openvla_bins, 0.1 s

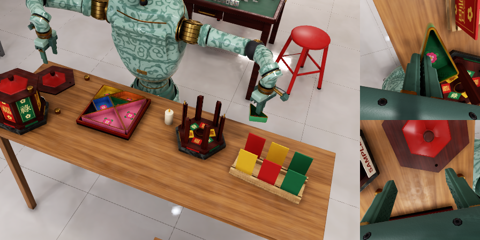R -621 -305 1804, -5 67 74, 34 -68 64, 70. L 337 -40 1604, -5 68 73, -78 43 -45, 3. Base. Camera 1335, 5 -68 -73

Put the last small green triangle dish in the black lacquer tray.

128 128 128 128 128 128 161 117 121 115 128 122 124 0 128 128 128
